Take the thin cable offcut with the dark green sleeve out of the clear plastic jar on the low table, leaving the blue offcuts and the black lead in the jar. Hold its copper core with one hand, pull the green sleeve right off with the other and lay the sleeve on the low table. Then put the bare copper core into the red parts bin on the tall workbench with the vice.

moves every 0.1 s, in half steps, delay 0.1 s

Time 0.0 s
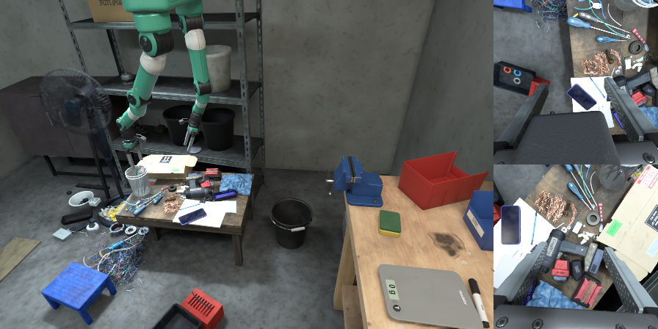C534 R391736651461590481461502592080e433632631 L336722589500600500518500598080e373617566

hold
B501501498
B502502492
B505505484
B508507475
B510510466
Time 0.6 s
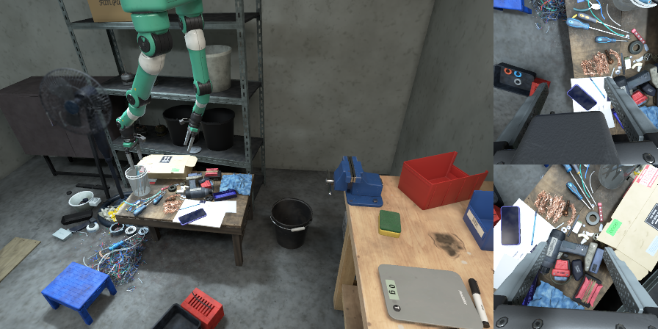C534 R391736651460590482463502593080e433632630 L335722590500600500520500598080e371617566

B513511458
B515513451
B518515445
B519517438
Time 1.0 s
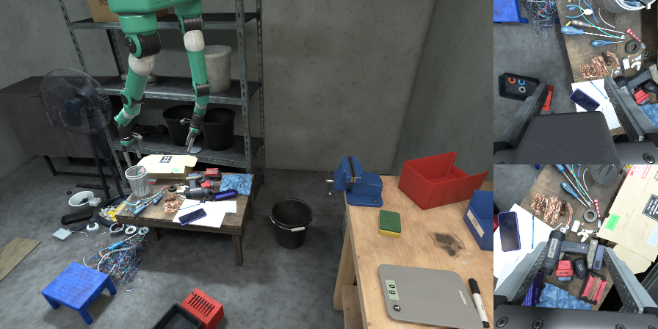C534 R392736651458590487474502597080e432632624 L330722597500600500531500595080e363617569

B521519432
B523520427
B525521424
B526521420
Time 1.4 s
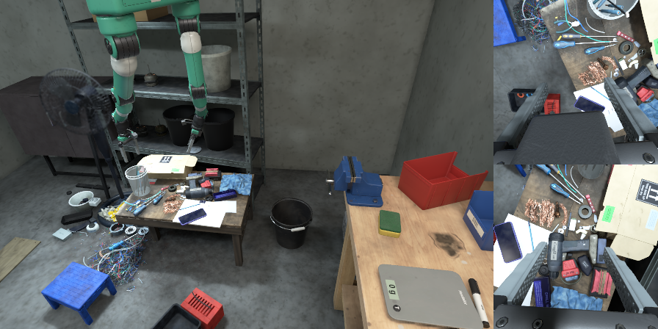C534 R395736649456590495493502600080e428632616 L322722608500600500549500587080e349617574

B526522417
B527523415
B527523414
B528523414
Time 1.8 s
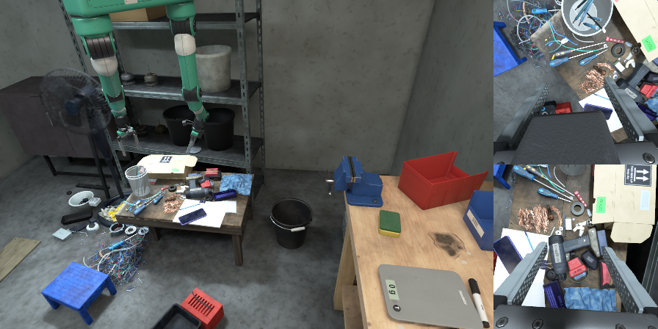C534 R397736647456590506517502599080e421632607 L317722624500600500568500573080e335617585

B527522415
B527522417
B526522419
B525521422
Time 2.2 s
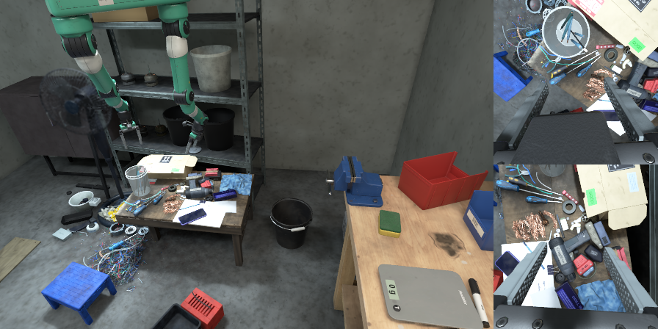C534 R398736644459590516541502591080e412632599 L315722642500600500584500554080e323617600

B523520426
B522519431
B520517436
B518515443
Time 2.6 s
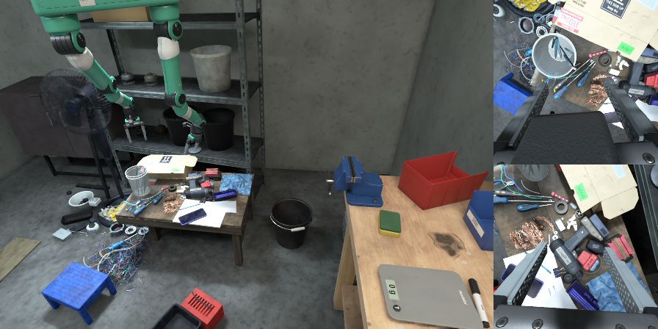C534 R399736642464590525560502580080e402632595 L317722658500600500594500534080e316617614

B515514450
B513512457
B511510464
B509508472
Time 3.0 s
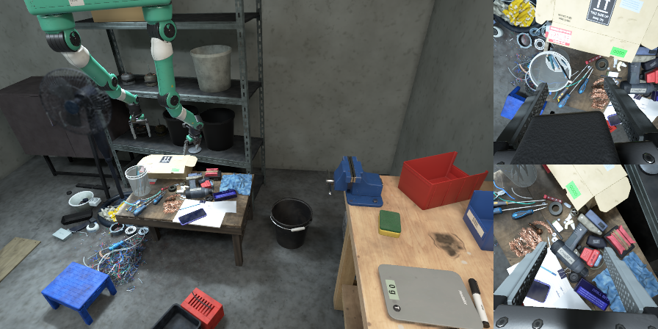C534 R399736640468590530571502570080e396632593 L321721668500600500598500520080e313617625

B506506481
B503503489
hold
hold
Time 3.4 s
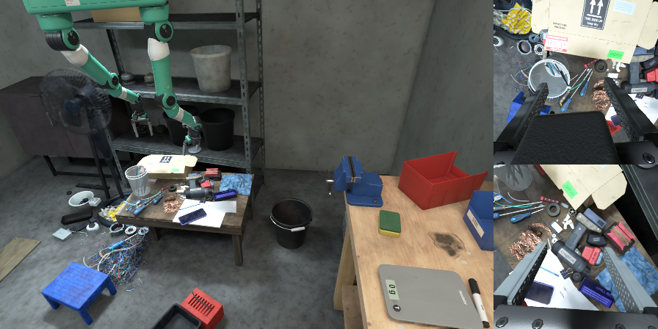C534 R399736639470590532575502566080e393632592 L323721672500600500599500514080e312617630

hold
hold
hold
R501500502500500500494 L497504495501500504491
R499498502502498499487 L491510490504500507483
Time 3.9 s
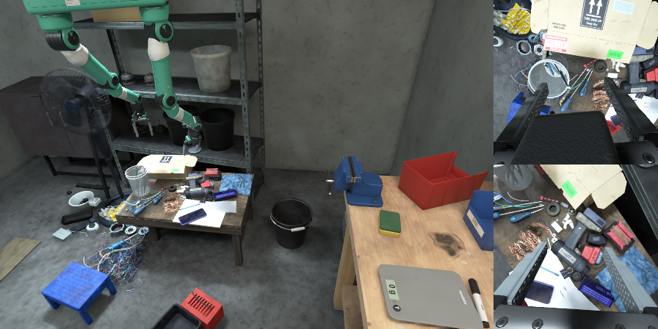C534 R399736639470590532575502566080e393632592 L323722672500600500599500514080e312617630

R498496507504498501500 L482520480508500514500
R496494509506496500489 L474526472512500522483
R495494512508494500500 L463530462518498528500
R494492516510492499493 L455528456525498531492
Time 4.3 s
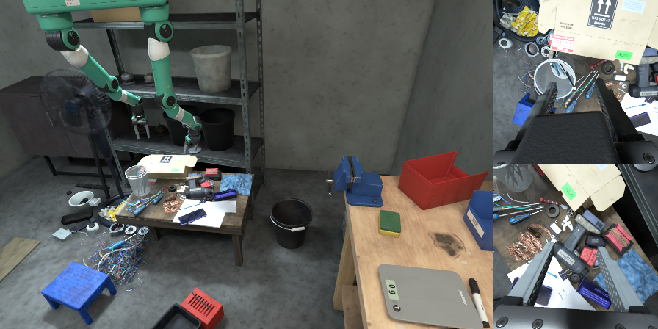C534 R399735640469589533575501567061e393632592 L320724669492600504599507514053e312620626

R494490516513492501500 L449522453529500534500
R494490518513492501494 L447514456535500532492
R494488518513492501500 L449502462539502529500
R494488518513492501494 L452492467542502526492
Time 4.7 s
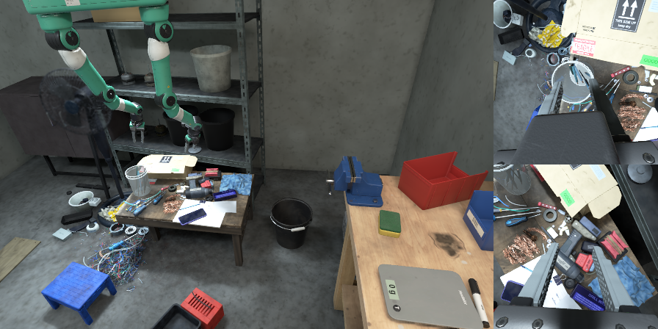C534 R398734643468587537572497570048e393632592 L313728662475595519596522517037e311627611

R492488519515492500500 L456482472543504522500
R494488518514494498493 L459472476544506518492
R495488520514494498500 L464462480545508513500
R494488518512492499495 L468452481546510511494
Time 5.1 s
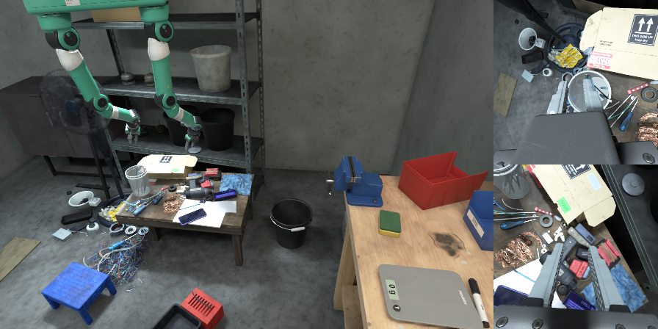C534 R397732645466584542569492572035e393632592 L306725658465585540594529520021e306632596

R494488518512492499500 L473444484547512506500
R496488517512492499500 L480440487546514502500
R496488517512494499500 L484440488541514500500
R498490515510496499500 L489444490537512499500
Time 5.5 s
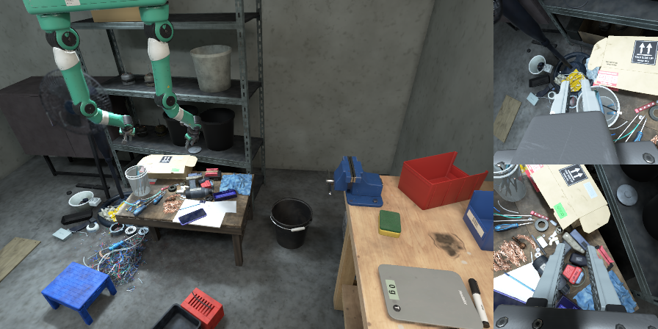C534 R396730648465582546566486574030e392632592 L302717655465571561594527522015e298633582

R499492513508496500500 L492454494529510499500
R498494509 L495466497520508499500
R499496504504498499500 L498480499512504499500
R499498502
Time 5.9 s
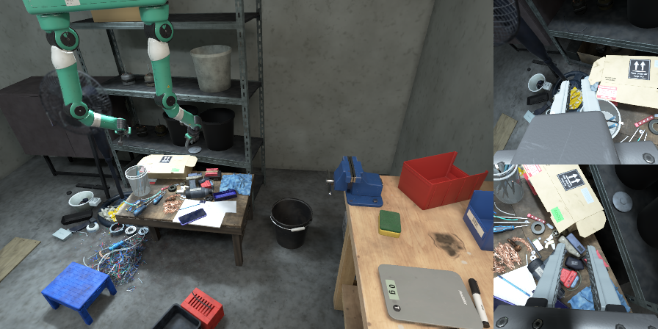C534 R396729650464580548564483575030e393632592 L301710654470562572595523520015e291631575

hold
hold
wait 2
R500506500 L500504500
R500514500e501514502 L500514500e499514498
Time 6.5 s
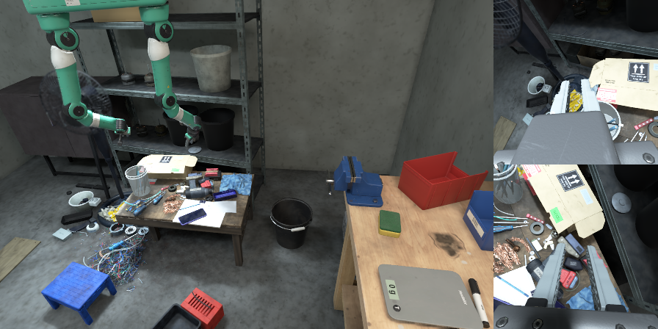C534 R396729650465580549564482575030e392632592 L301709654470561574595523520015e290631574

R500526500e500528500 L500526500e498528499
R500540500e498544499 L500540500e497542497
R500552500e500552500 L499552498e499552498
R500564500e506558507 L500564500e503558503
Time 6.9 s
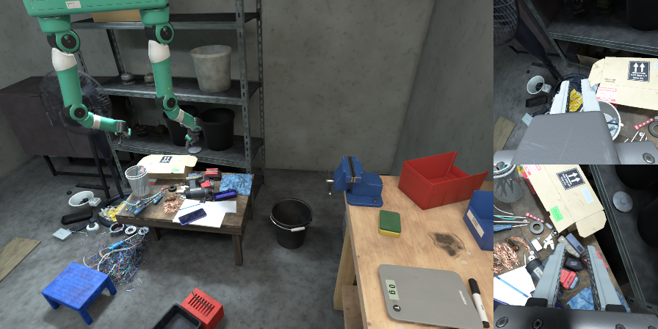C534 R396732650465580549564482575030e393635592 L301713654470561574595523520015e290634574

R500570500e509560510 L500570500e505560505
R502570499e509560510 L500570500e506560507
R500562500e503558503 L500562500e502558501
R500558500e501558502 L500558500e500558500
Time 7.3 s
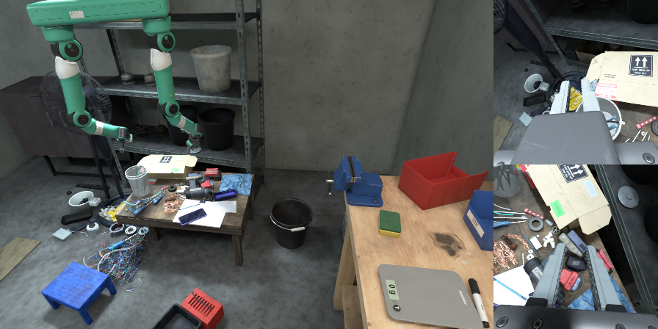C534 R396742650465580549564482575030e394644593 L300723654470561574595523520015e291643575

R500558500e500558500 L500558500e500558500
R500558500e500558500 L500556500e499558498
R500560500e501558502 L500558500e500558500
R500556500e500558500 L500556500e500558500
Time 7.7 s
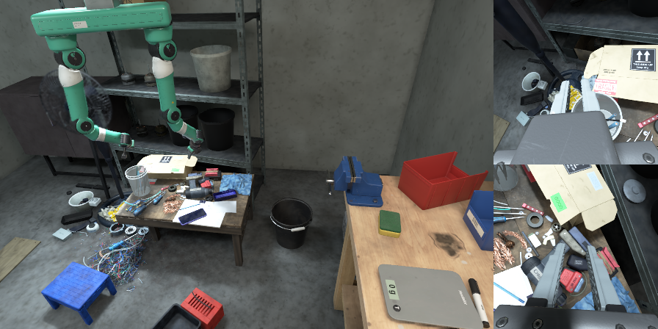C534 R396752650465580549564482575030e394653594 L300732654470561574595523520015e291652575

R500556500e498558499 L500556500e499558498
R500556500e498558499 L500558500e500558500
R500560500e500558500 L500560500e500558500
R500558500e498558499 L500558500e500558500
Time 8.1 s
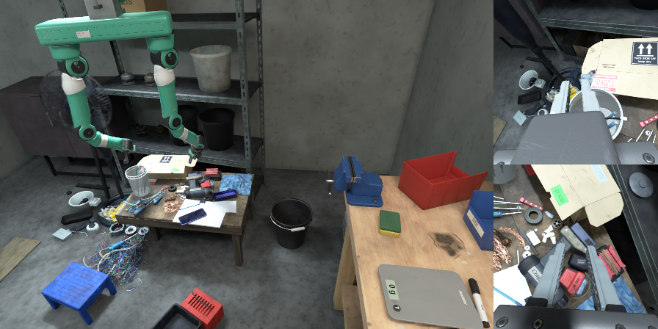C534 R396760650465580549564482575030e394662593 L300740654470561574595523520015e291661575

R500558500e500558500 L500558500e499558498
R500556500e498558499 L500556500e499558498
R499558498e500558500 L500558500e500558500
R500556500e500558500 L500556500e500558500
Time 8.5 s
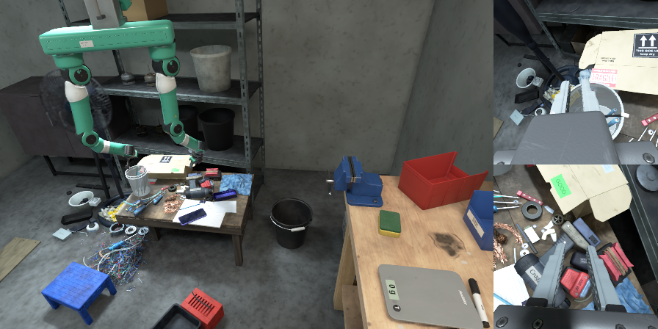C534 R396769650465580549564482575030e394671593 L300749654470561574595523520015e291670575

R500556500e500558500 L500556500e500558500
R500556500e500558500 L500556500e499558498
R500558500e500558500 L500558500e500558500
R500556500e497558497 L500556500e498558499
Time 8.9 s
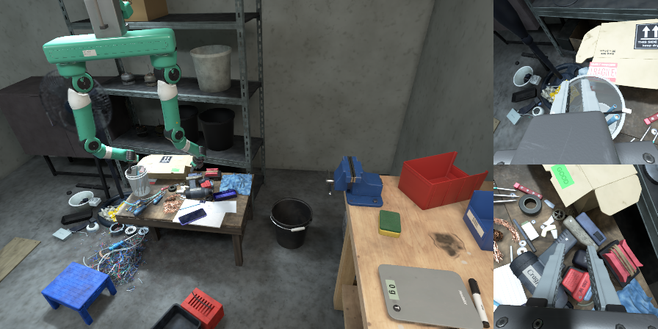C534 R396778650465580549564482575030e394680593 L300758654470561574595523520015e291679575

R500548500e492558492 L500548500e494558493
R500536500e489546490 L500536500e494546493
R500522500e492530492 L500522500e495530495
hold
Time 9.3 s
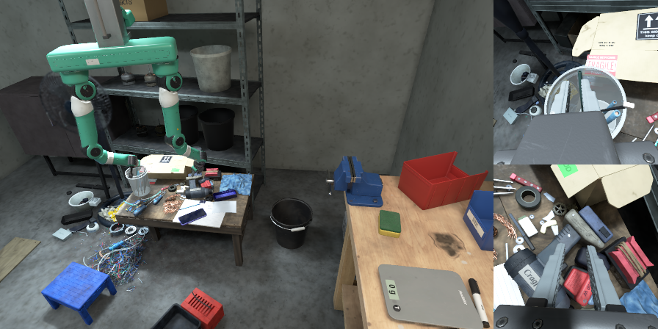C534 R396786650465580549564482575030e393688592 L301766654470561574595523520015e290687574

hold
R500502500
hold
hold
L499506504
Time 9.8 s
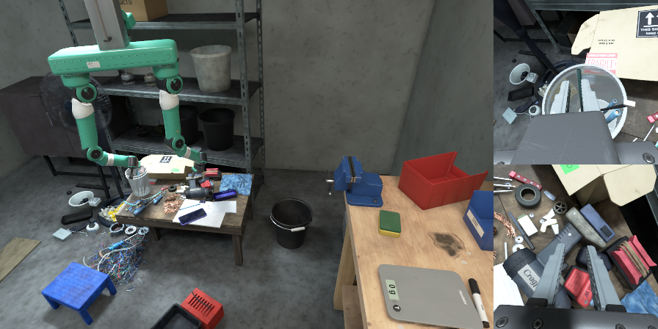C534 R396787650465580549564482575030e392690592 L300767654470561574595523520015e290689574

L498514509502502499500
L495524514
L493532520
L492536525
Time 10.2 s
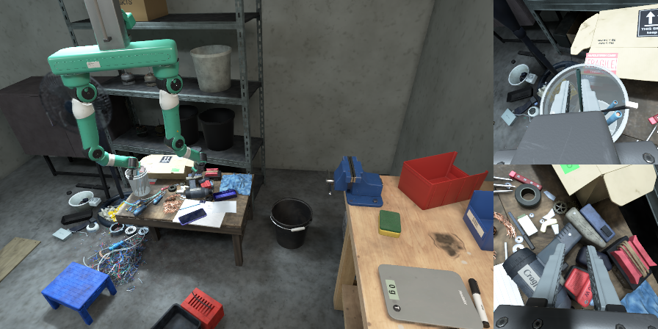C534 R396787650465580549564482575030e392690592 L300769655470560574595522520015e291689575

L490540525
L492538525
L491536523500500500500
L493532520
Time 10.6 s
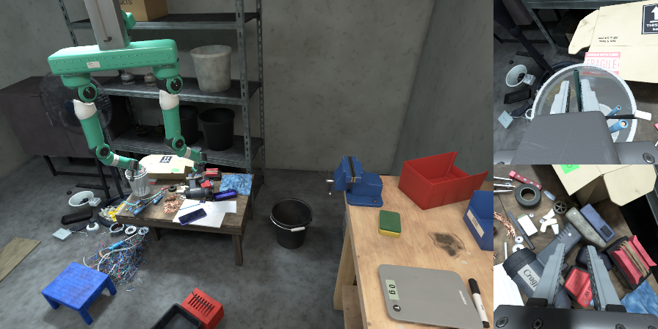C534 R396787650465580549564482575030e392690592 L299775659470560575595522520015e297690580

L494528516
L495522512500500500500
L496516507
hold
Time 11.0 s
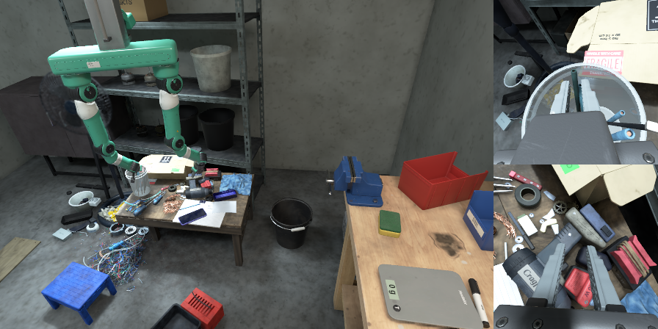C534 R396787650465580549564482575030e392690592 L298779662471560575595522520015e301691586

hold
hold
L500500500500500500485
hold
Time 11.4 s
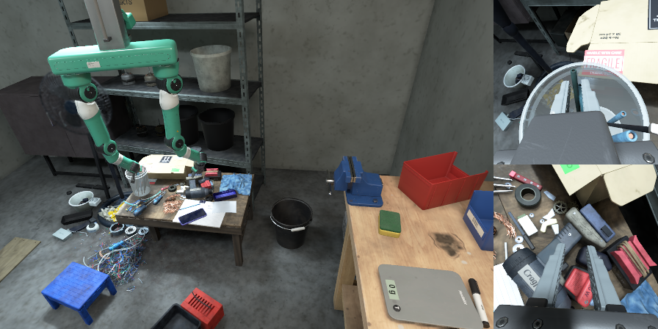C534 R396787650465580549564482575030e392690592 L298780662471560575595522520015e302691588

hold
hold
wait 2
R501498502502500499500 L500494500
R501496504 L498486501
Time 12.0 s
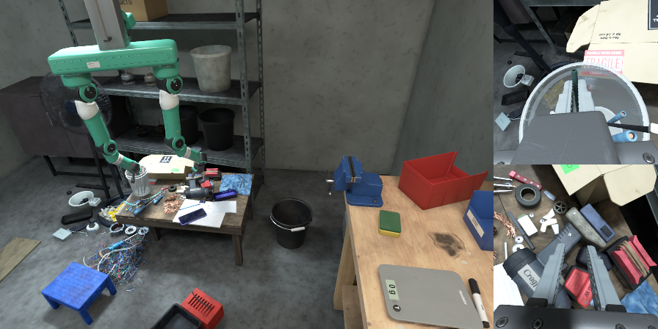C534 R396787650465580549564482575030e392690592 L298780662471560575595522520006e302691588

R502492506503498497500 L498470499
R501488510505496497500 L495454497499500498500
R501484512509494494500 L491432496500498494500
R500482516509492494500 L487412499499498490500
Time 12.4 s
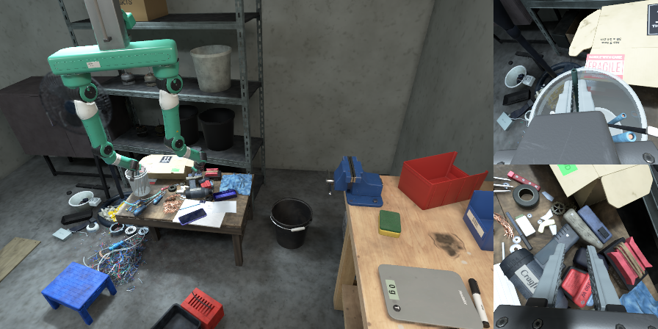C534 R396786651465579550563480575030e392690591 L297775662471560574595522520006e299691583

R500478516511492493500 L480392503500496484500
R501476518511492493500 L475378508499496480500
R501476520513492493500 L472366511500494475500
R501476518513492493500 L471362516499494473500
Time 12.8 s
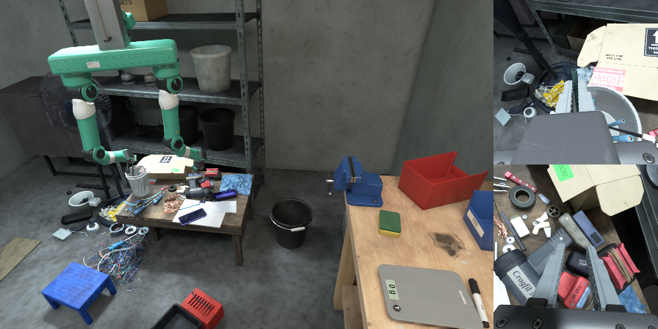C534 R396782654466578553559474577030e391690590 L294760662474564572596514522006e295689569

R499474519513492493500 L475364517501494471500
R499474519511492493500 L482376519500494469500
R499474519511492493500 L503402520500494467500
R499472519511492493500 L524432523499494463500
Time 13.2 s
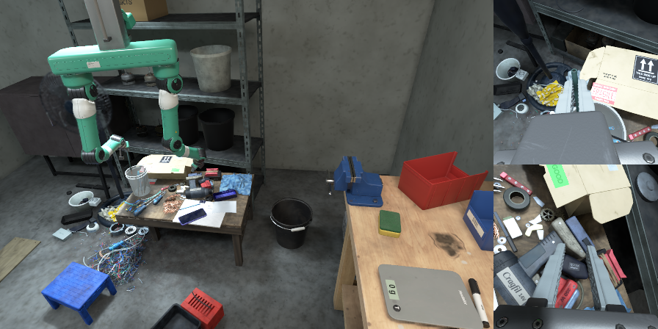C534 R396779657467576556554467577030e390689588 L290740664481568571596499526006e299687561

R499472519513492493500 L552470526498492459500
R496472517513492495500 L571500527497490455500
R496472517513492495500 L588522529496490453500
R496470517511492495500 L596534529494488452500
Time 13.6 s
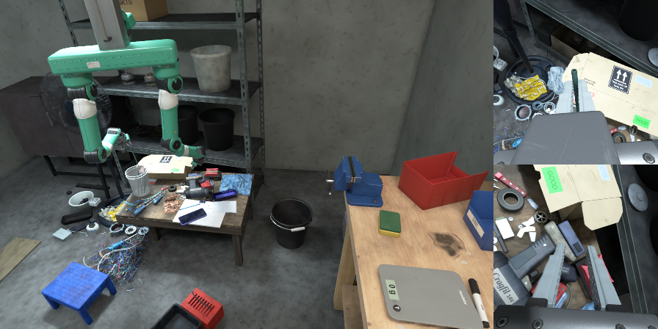C534 R396774659467573559549460577030e389689586 L297735668493571570593479531006e300687564

R496470517511492493500 L601540530493488450500
R496468516511492493500 L603540529493488450500
R494470516513492493500 L603540529495490450500
R493468514513492493500 L602540527495490450500
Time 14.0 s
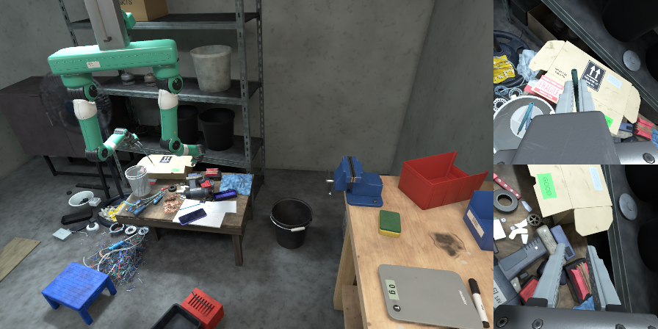C534 R395770662467571562545454577030e389688585 L313741673507573568582457538006e298689570

R494468516513492493500 L601538530495490450500
R494466516513492495500 L601538530493488450500
R493466514511492495500 L601538530493488450500
R493466514511492495500 L601538530493488450500
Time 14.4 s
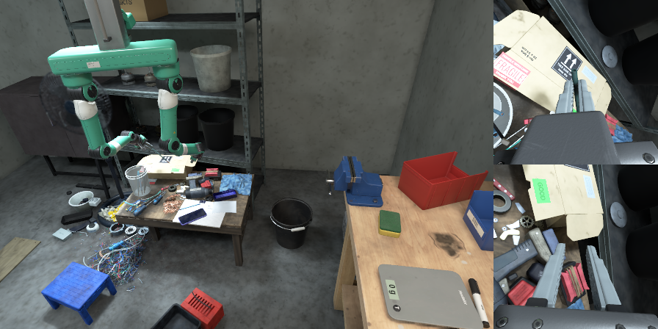C534 R394765664467568565540448575030e388688582 L328747677522571567566439544006e298690578

R491466513511492495500 L601538530495488450500
R491468515513492495500 L598536528496490452500
R493468512511494495500 L591532526497490455500
R492472510511494495500 L578528523496492460500
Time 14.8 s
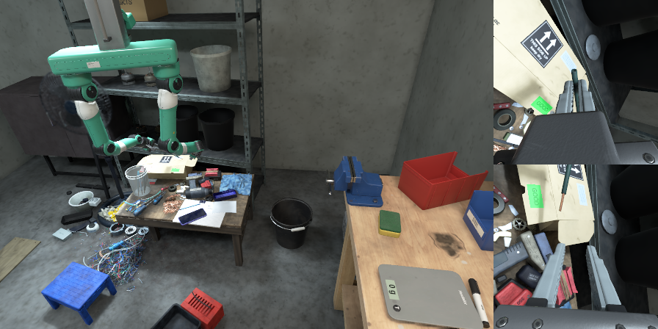C534 R393760666466565568535442574030e387687581 L343753682536565567545425549006e301691586

R494478508 L560522517496492468500
R495484505505496497500 L543516514496494478500
L525508508499496488500
R499496502502498499500
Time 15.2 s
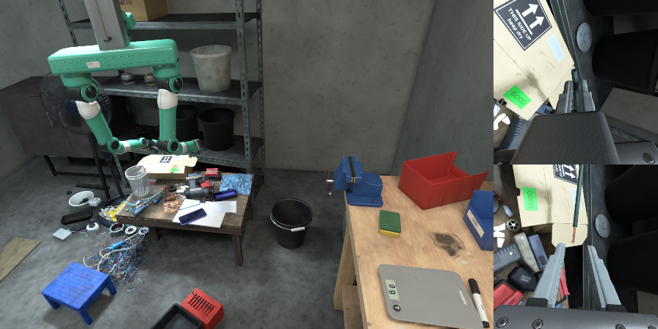C534 R392756667466563569532438572030e387687579 L353756685544560567530420552006e304690594

hold
L502500499499500498500
hold
hold
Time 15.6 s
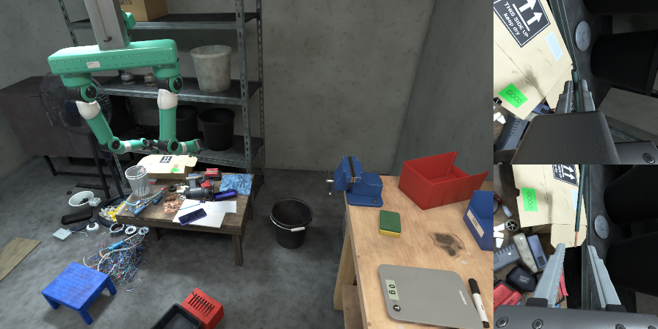C534 R392756668465563569531438572030e387687579 L354757685544559567529420552006e305690595

hold
R499504504
R496508509
R492516517
R488522524
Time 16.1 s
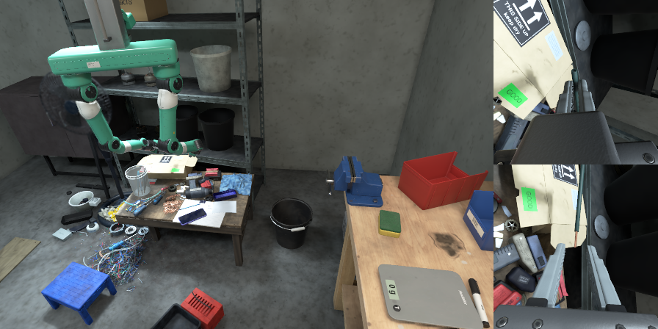C534 R392756668465563570531438572030e388687579 L354757685545559567529420552006e305690595

R485528529
R484530533
R485528531
R488522526
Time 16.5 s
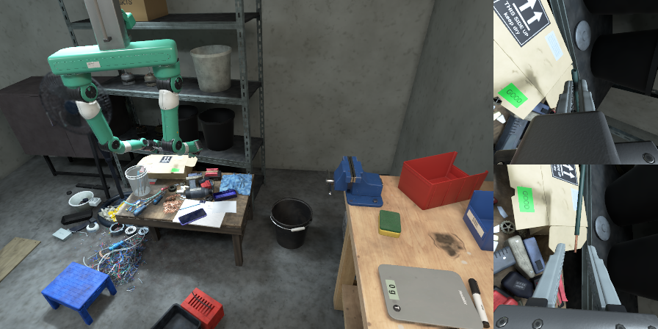C534 R390760672465563569531438572030e392688582 L354757685545559567529420552006e305690595

R490516519
R493510512
hold
R499504502
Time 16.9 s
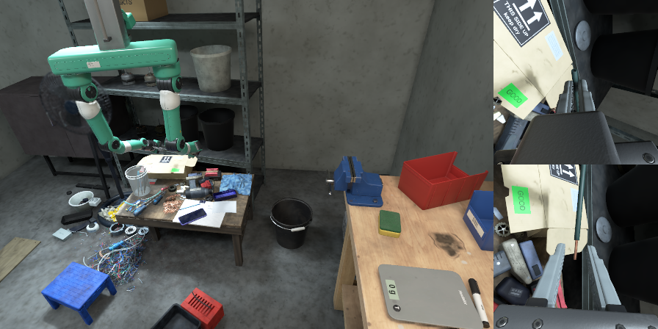C534 R388763676465563570531438572030e395689585 L354757685545559567529420552006e305690595

hold
R501500502500500500470
hold
hold
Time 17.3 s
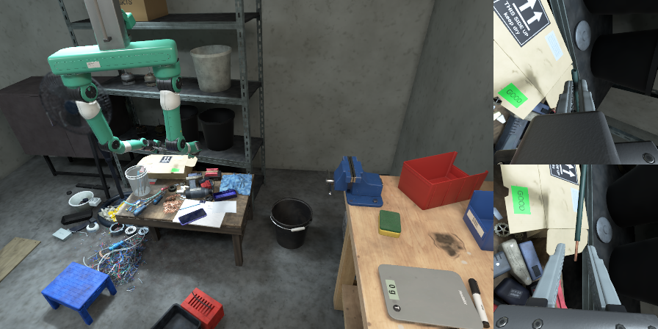C534 R388764676465563570531438572029e395689586 L354757685545559567529420552006e305690595

R500500500
hold
hold
hold
hold
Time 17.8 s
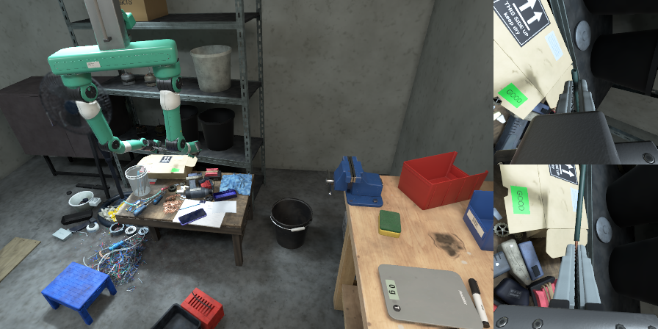C534 R388764676465563570532438572002e395689586 L354757685545559567529420552006e305690595

L496500501
L493498504
L483498506
L473494509
L456492513
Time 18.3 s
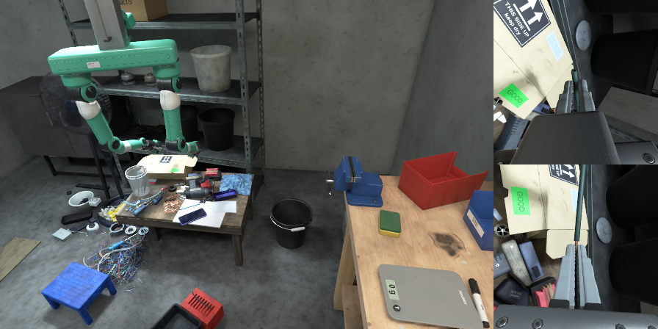C534 R387764676465563569532438572002e395689586 L353757685545560566529420552006e304690595

L435488521
L421488523
L411486525
L402482530
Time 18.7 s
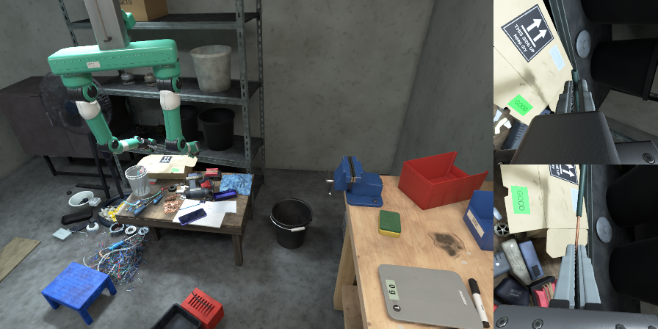C534 R388764676465563570531438572002e395689586 L344755688545559567529420552006e303690594

L395482532
L391480533
L391480533
L398482531
